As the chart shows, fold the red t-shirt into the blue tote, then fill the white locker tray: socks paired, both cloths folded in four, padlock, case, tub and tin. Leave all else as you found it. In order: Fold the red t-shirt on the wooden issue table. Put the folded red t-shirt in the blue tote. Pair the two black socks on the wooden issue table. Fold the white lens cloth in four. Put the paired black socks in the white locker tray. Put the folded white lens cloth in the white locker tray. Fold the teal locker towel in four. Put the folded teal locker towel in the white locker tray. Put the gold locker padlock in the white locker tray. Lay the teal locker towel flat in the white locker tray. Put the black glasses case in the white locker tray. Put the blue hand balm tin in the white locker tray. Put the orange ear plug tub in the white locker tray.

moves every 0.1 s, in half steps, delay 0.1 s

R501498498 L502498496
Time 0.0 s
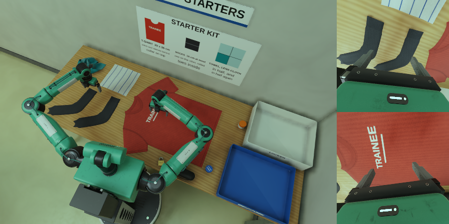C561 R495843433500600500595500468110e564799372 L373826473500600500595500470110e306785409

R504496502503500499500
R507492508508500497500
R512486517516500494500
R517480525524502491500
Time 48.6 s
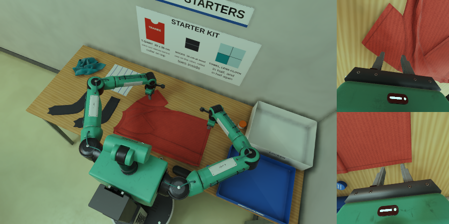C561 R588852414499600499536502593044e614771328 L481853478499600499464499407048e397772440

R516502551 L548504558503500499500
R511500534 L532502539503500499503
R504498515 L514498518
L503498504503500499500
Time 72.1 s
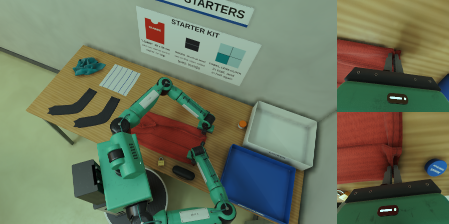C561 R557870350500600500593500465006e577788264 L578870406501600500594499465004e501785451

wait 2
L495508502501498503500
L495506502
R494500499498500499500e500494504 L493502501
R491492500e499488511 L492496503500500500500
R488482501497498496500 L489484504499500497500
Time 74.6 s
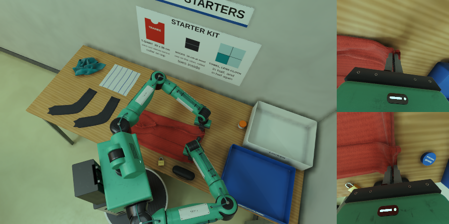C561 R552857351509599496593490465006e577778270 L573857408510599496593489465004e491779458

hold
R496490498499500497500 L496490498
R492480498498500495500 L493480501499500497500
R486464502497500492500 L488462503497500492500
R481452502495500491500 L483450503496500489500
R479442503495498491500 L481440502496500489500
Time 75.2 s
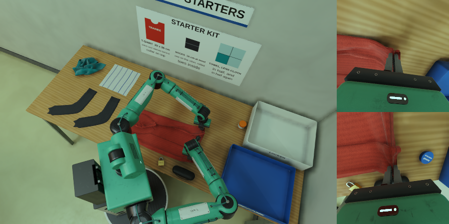C561 R551854352512599495593487465006e576775272 L572853408512599495593487465004e488778460

R480440504496498489500 L480440504496500489500
R481442502496500489500 L480440504496500489500
R479444501496500489500 L481442502496500489500e462480515
R484454501497500492500 L484456501497500492500
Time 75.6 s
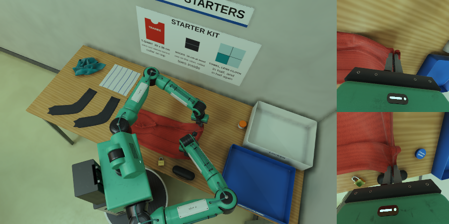C561 R547842353520598492592479466006e575767276 L569841410520598492591478466004e479774464

R488470501496500494500 L491468500498500495500
R496486498 L496484500
R498494499
hold
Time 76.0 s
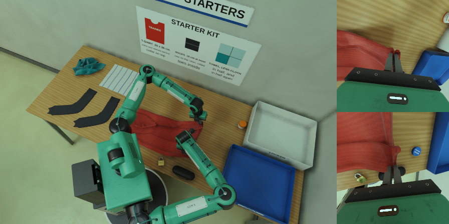C561 R545835354524597490590474466006e573762279 L566834410524597490590474466004e475772466

hold
hold
hold
R499496497
hold
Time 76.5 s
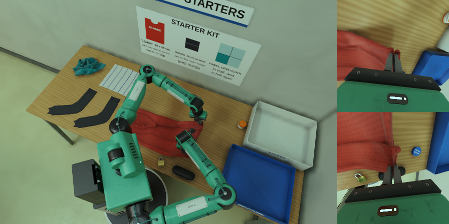C561 R545835354524597490591474466006e573762280 L566834410524597491591474466004e475772466

hold
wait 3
B496503500
B489508500
B480514500
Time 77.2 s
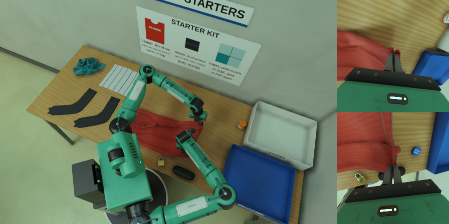C561 R545835354524597490591474466006e572761280 L566835411524597491591475466004e474772466

R491496500501500498500 B473520500
L494496499499500497500 B466526500
B460530500
B454533501
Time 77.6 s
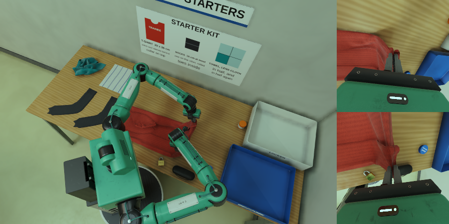C561 R532835358524597490590474466006e560761284 L554834415524597490590474466004e461772470

B450536501
L497496496 B446539501
B443542500
B442543501
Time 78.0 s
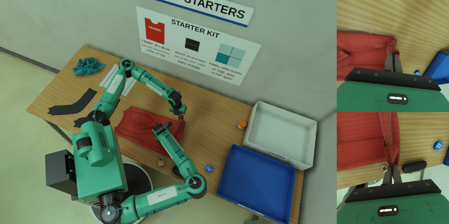C561 R508835367524597490591474466006e536761293 L530834423524597490590474466004e437772478

B442543501
B442542501
B444541500
B447539501
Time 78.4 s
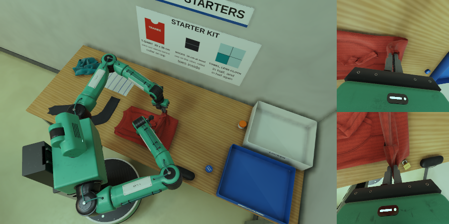C561 R479835377524597490591474467006e508761303 L501834434524596490590474466004e408772488

B451536501
B455533501
B461529500
B467524500
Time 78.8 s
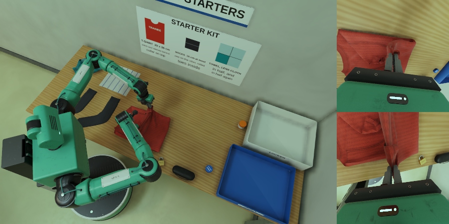C561 R454835385524597490591474467006e483762311 L476834442524596490590474467004e384772497

B475518500
B482513501
B490507500
hold
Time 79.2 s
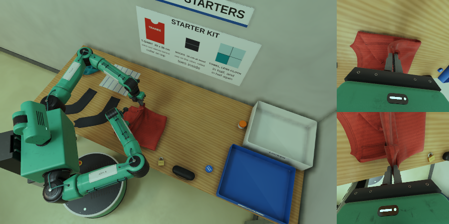C561 R441835390524597490591474467006e470762315 L462834447525596490591474467004e371772501

hold
hold
hold
hold
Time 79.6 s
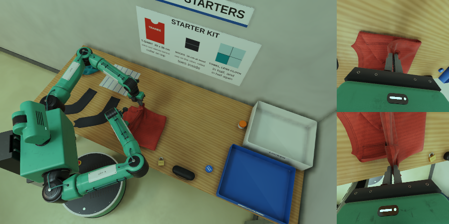C561 R441835390524597490591474467006e469762316 L462835447524597490591474467004e370772501

hold
hold
hold
R496506500499500497500 L496506500499500497500
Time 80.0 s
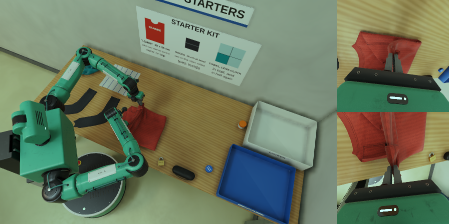C561 R440835390524597490591474467006e469761316 L462834447524596490591474467004e369772502

R489516504498500495500 L489516504498500495500
R482532509497500492500 L485530508497500492500
R481542513496500489500 L482540511494500489500
R481548513495500487500 L482546511495500487500
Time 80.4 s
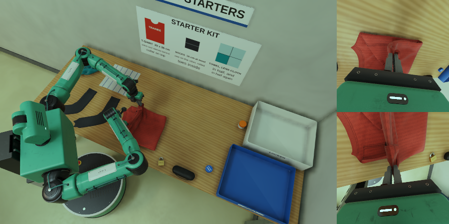C561 R439838391527596489590471467006e468763320 L460838448527596489590471467004e366774503

R479548512495500487500 L479548512495500487500
R476548513495500487500 L479548512495500487500
R476548513495500487500 L479548512495500487500
R477546511495500487500 L478546510495500487500
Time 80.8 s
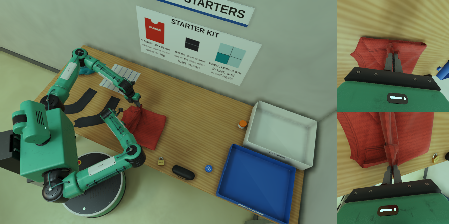C561 R435849395536592485587461468006e464768331 L456849451536592485586462468004e357779505

R475546511495500487500 L477546511493500486500e465514504
R477546511495500487500 L478546510493500486500
R478544510495500487490e467524551 L478542510495500487500
R481536507498500490500 L481534507496498489500
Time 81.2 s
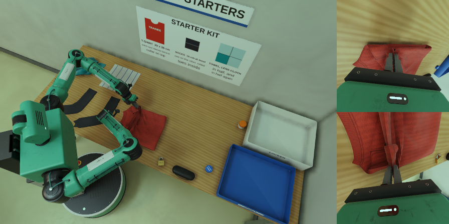C561 R430859398545588482582452470006e458773342 L452859454544588482582452469004e349783506

R487522505499500493500 L488522503497498492500
R494510499 L496508500
hold
hold
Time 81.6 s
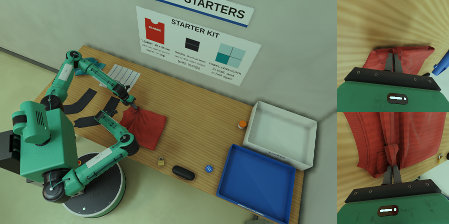C561 R428864399549585480580447471005e455776348 L449864455549585480580447471004e344786507

hold
hold
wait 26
R499498497500500500510 L499498497500500500510
R499498497500500500508 L499498497500500500509
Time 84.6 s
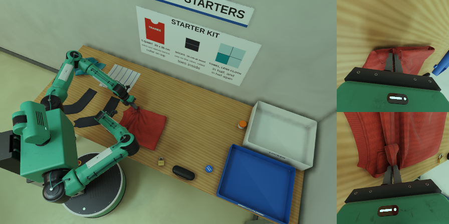C561 R428864399549585481580447471005e455776348 L449864455549585480580447471004e344786507

hold
hold
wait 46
R498498499500500500513 L498498499501500498513
hold
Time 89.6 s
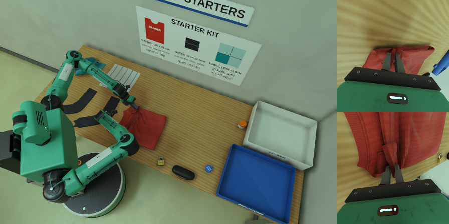C561 R428864399549585480580447471014e455776348 L449864455549585480580447471013e345786507

hold
hold
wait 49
R494494499501500503500 L494494499503500504500
R488488501502500505500 L488488501503500508500
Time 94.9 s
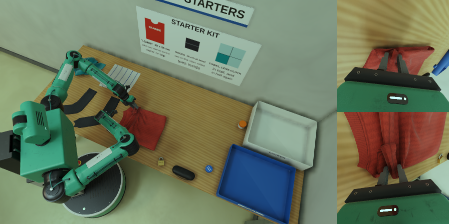C561 R428864399549585480580447471027e455777348 L449864455549585480580447471026e344786507

R480480504505500509500 L480478504504500511500
R474474508507500514504 L473474505505500513505
R476470509509500519500 L473472505507502519500
R481470507510500522509 L480472504510500522512e518482500
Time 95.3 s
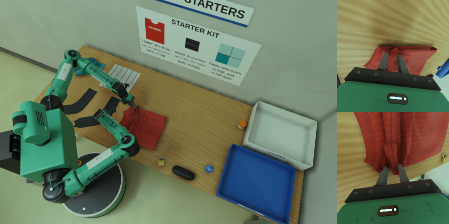C561 R423860401542589483584455469031e456776346 L445860457542589483584455469031e343784507

R491474505511500525500 L489474499512500526500e536478499
R496476503512500527509 L495476497512500527509
R499476502511500529500 L495476496511500529500
R499474502511500529508 L495474496512500530508
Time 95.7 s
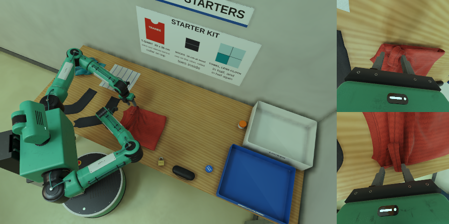C561 R422855402524597490591474467049e461776338 L443855457525596490590473467048e349780506

R498474504512500527500 L494474495512500530500
R499476502512500526504 L496474494512500527504
R499480502508500521500 L495480496508500521500
R499486502507500514500 L497486496507500514500
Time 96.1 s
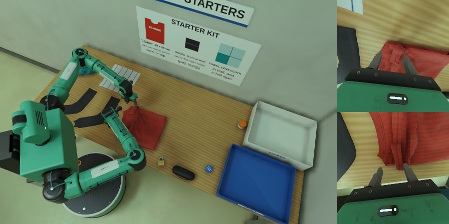C561 R422851403505600498594495465061e466779328 L442850457505600498594495465060e360777504

hold
R496496498501500503500
hold
hold
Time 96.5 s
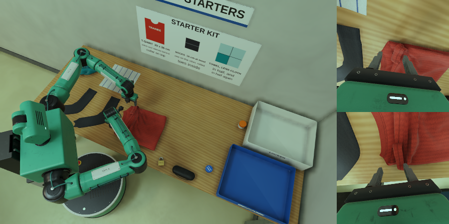C561 R421849404500600500594500465061e467781325 L442849457500600500594500465060e363776504

R513500491 L511498492
R529500485500500500495 L526498486500500500496
R551502475e514496460 L550500479
R567502469501500498496e517494450 L567502474500500500497
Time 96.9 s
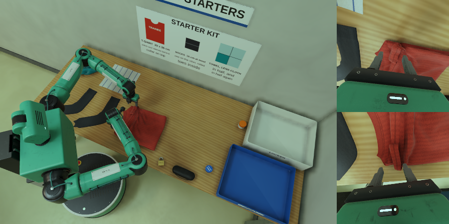C561 R425850402500600500594500465056e468781322 L446850455500600500594500465056e366776503

R580502466501498498500e517494444 L575502471
R580502465500498500497e516496441 L576502469500498500497
R580500465 L576500469
R580500465501500498497 L576498469501500498496e578500457
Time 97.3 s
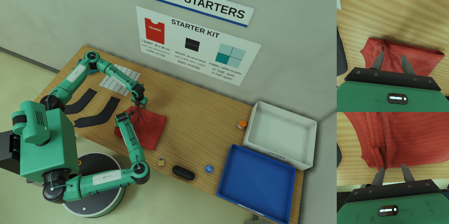C561 R441850395499600500594501466050e472780311 L462851449500600500594500466050e381776497

R582502465 L576500469501500498500
R580502465501500498497 L578500470501498498497
R580502465 L578502470
R580502466500498500496 L578500470500500500497
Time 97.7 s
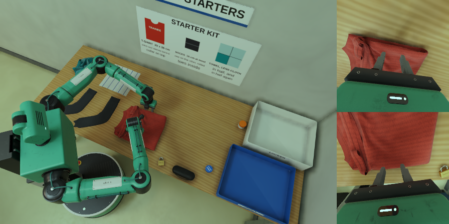C561 R458851388500600500594500466044e474780300 L478851443500600500594500467043e395777488

R581502467 L576500469
R580502465 L576500469501500498497e564510437
R578502466499500497500 L576500469e562506434
R572500468499498497496 L571500471501498498500
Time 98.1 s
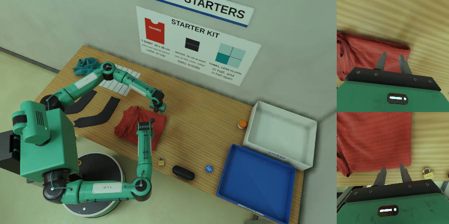C561 R476852381499600500594501467040e474780291 L495852437500600500594500467037e409779477

R557500473 L555500477
R539500483 L536500484
R517500492e500500500 L517498492
Re500498504
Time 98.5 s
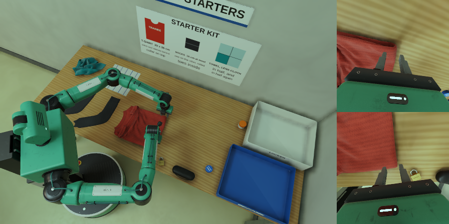C561 R487852376500600500595500468036e474781287 L505852433500600500595500467037e418780466

R498496499
hold
hold
hold
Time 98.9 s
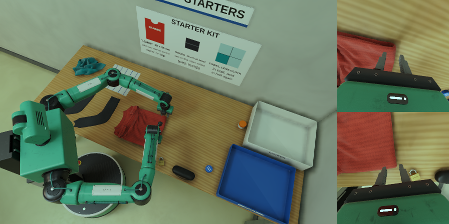C561 R487852376500600500595500468036e474780286 L506852433500600500595500467037e418780465

R497498501 L497498501
hold
R497498501
hold
hold
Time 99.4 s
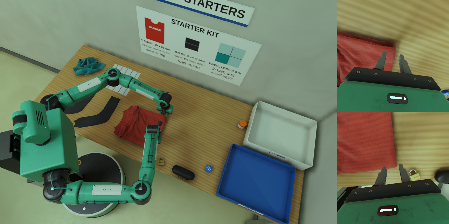C561 R487852377500600500595500468036e474780287 L506852433500600500595500467037e418780465

R496508498 L496506500
R494520499 L494518499
R491534500 L492534498
R490544502 L490544498
R491548500 L489548499
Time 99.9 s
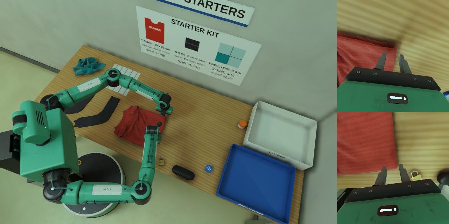C561 R486856377500600500595500468036e474782287 L505856433500600500595500467037e418783465

R491544500e498522508 L489544499
R494534499e498516508 L494534499e507516490
R496526500e498514508 L496526498
R497520501 L498516499500500500497
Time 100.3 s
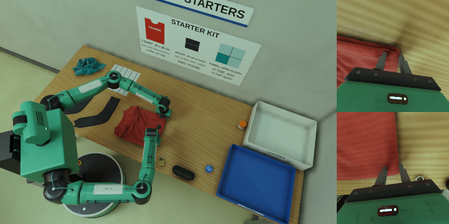C561 R485865377500600500595500468036e474787288 L503866433500600500595500467037e418787465

R498516499 L496518498500500500500
R498512499 L498514499
R498508499 L498510499
L496510498
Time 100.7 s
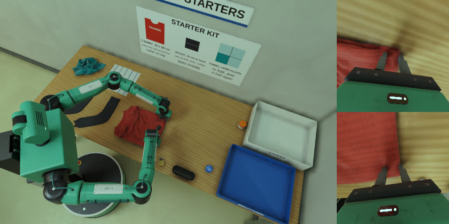C561 R484869377500600500595500468036e474789289 L503868433500600500595500468034e418788464

hold
R498504499
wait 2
R498504499500500500492 L496510498500500500493
R496504500500500500490 L496510500500500500490
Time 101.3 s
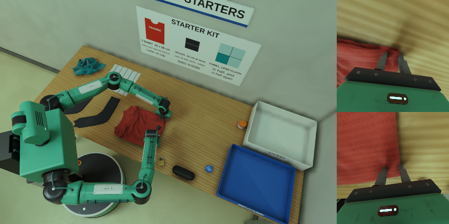C561 R484869377500600500595500468036e474789289 L503868433500600500595500468034e418789464

R496504500500500500492 L494508499500500500490
R496504500500500500490 L494510499498500499490
R493504501500500500491 L493510501
R493504501499500502491 L493510501500500500492
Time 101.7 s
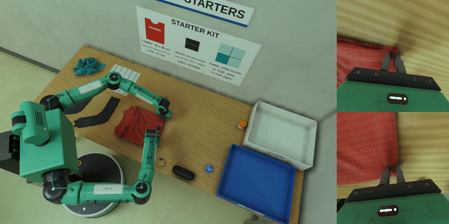C561 R484869377500600500595500468018e474789289 L503868433500600500595500467017e418789464

R493504501 L493510501
R493506501500500500495 L492510503500500500495
R493506501 L492510503500500500495
R493506501 L492510503
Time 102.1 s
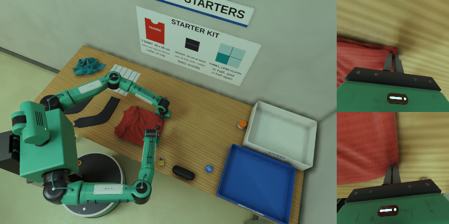C561 R483869378500600500595500467002e474789289 L502868433500600500595500467007e417789465

hold
hold
hold
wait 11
R496500500 L494504504
